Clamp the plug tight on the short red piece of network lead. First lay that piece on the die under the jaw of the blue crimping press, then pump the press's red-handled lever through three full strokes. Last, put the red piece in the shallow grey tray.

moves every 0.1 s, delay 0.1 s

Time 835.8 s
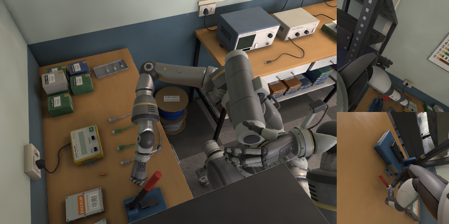C552 R470741347459591494514500401003t515527590i515547592m505537556r492533551l482533546e483676446 L542613322421530554558508581081t513510603i518411604m503411605r489410602l476412586e593652256

R525473482499491504500
R529483474498488505500e496491480
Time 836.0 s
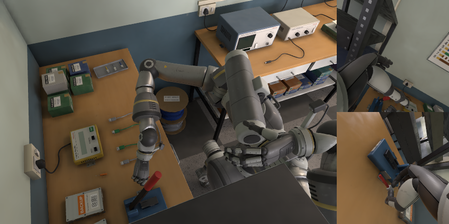C552 R475735343457590491521500402003t515527590i515547592m505537554r492533550l483534545e482673444 L542613322421530554558507581081t513510603i518411604m503411605r489410602l476412586e593652256

R527496467499487506500m500501499r500501498l500500498e495497470
R518504463499490505500e495503464
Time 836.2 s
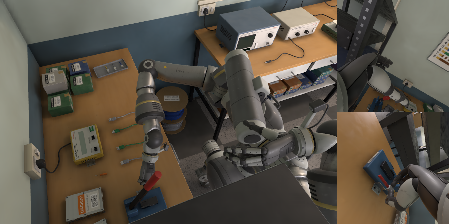C552 R481734336454588486530500405003t515527590i515547592m505537554r492534549l483534544e481672438 L542613322421530554558507581081t513510603i518411604m503411605r489410602l476412586e593652256

R508506463499495502500
R501506470500498500500
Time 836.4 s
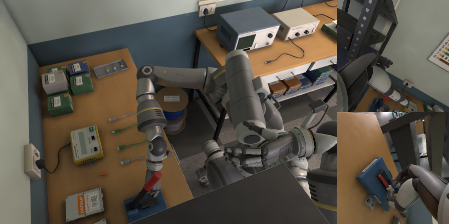C552 R483735328453587483534500406003t515527590i515547592m505538553r492534548l482534543e480673430 L542614322421530554558507581081t513510603i518411604m503411605r489410602l476412586e593652256

R499504478
R499502487m500500499r499501499l500501500
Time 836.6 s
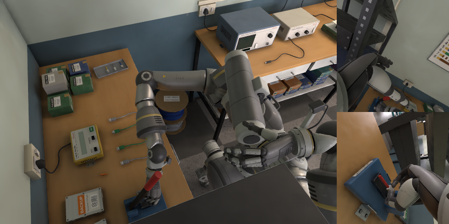C552 R483736323454587483535500406003t515527590i515547592m505538553r492534548l482534543e480674425 L542614322421530554558507581081t513510603i518411604m503411605r489410602l476412586e593652256

hold
hold
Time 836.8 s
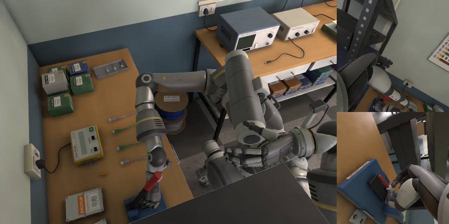C552 R483736321454587483535500406003t515527590i515547592m505538553r491535547l482534543e480674423 L542613322421530554558507581081t513510603i518411604m503411605r489410602l476412586e593652256

R500500500499500501500
hold
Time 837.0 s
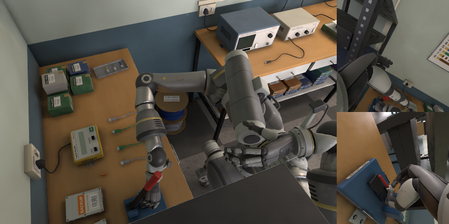C552 R483736321453587483535500406003t515527590i515547592m505538552r491535547l482535543e480675424 L542613322421530554558507581081t513510603i518411604m503411605r489410602l476412586e593652256

R500500500500500500500
hold
hold
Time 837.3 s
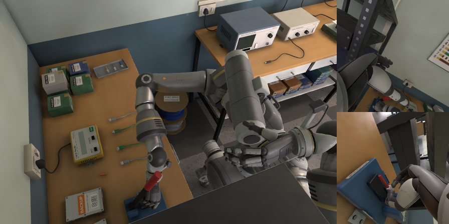C552 R483736321453587483535500406003t515527590i515547592m505538552r491535547l482535543e480675424 L542613322421530554558507581081t513510603i518411604m503411605r489410602l476412586e593652256

R497503499500501500500
R493506498500503500500
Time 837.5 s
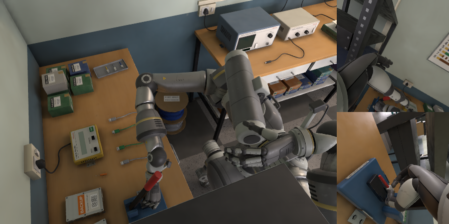C552 R482736321453587483534500406003t515527590i515547592m505538552r491535547l482535543e480675423 L542613322421530554558507581081t513510603i518411604m503411605r489410602l476412586e593652256

R492509497500504500500
R494510498500503501500
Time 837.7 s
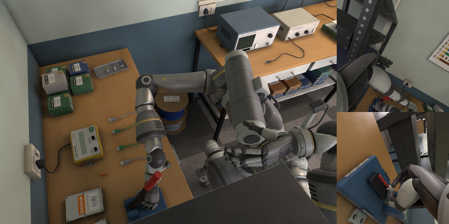C552 R481738320453587484531500405003t515527590i515547592m505538552r491535547l482535543e480677423 L542614322421530554558507581081t513510603i518411604m503411605r489410602l476412586e593652256

R497508499
R498504500500501500500
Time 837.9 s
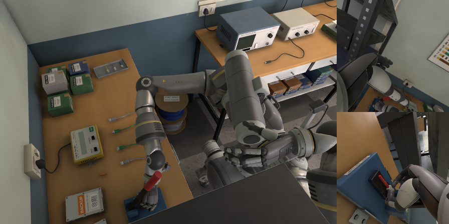C552 R480740320452586485530500405003t515527590i515547592m505538552r491535547l482535543e480678422 L542614322421530554558507581081t513510603i518411604m503411605r489410602l476412586e593652256

hold
hold
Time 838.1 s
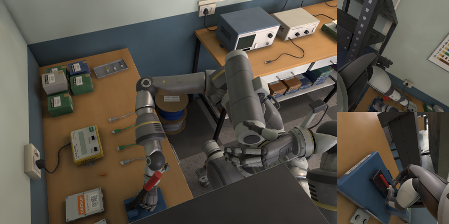C552 R480741320452586485530500405003t514527590i515547592m505538552r491535547l482535543e480679422 L542613322421530554558507581081t513510603i518411604m503411605r489410602l476412586e593652256

Rr500501500
Rt501503499i501497498
Rt500499500i500500501r500499500
Ri500501500r500499500
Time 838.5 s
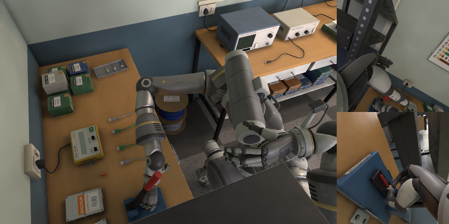C552 R480741320452586485530500405003t515527590i516547592m505538552r491536547l482535543e480679422 L542613322421530554558507581081t513510603i518411604m503411605r489410602l476412586e593652256

hold
Rt500499500i500502500
